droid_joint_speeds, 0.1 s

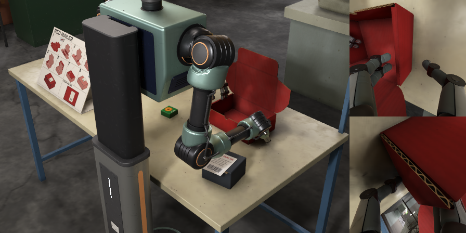R joints -15 -3 104 32 -48 -89, 484 -125 29, 65 42 -63, 5 81 58, 23, tips 0 -20 144, 12 24 145, -12 18 147. L joints 17 0 88 27 -105 -86, 504 136 80, -2 -43 -90, 6 90 -43, 62, tips 0 38 145, 12 -41 146, -12 -40 146. Torso joints 765. Base. Camera -773 -1050 1048, 56 64 -52, 75 -66 -3

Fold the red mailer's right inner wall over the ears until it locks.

[0.18, -0.01, 0.18, -0.37, -0.62, 0.22, 0.59, 0.000, -0.081, 0.005, 0.000, 0.074, 0.005, 0.000, 0.090, -0.005, 0.01, -0.05, -0.02, -0.13, -0.02, -0.01, 0.52, 0.000, 0.000, 0.000, 0.000, 0.000, 0.000, 0.000, 0.000, 0.000, 0.001, 0.000, 0.000, 0.00]
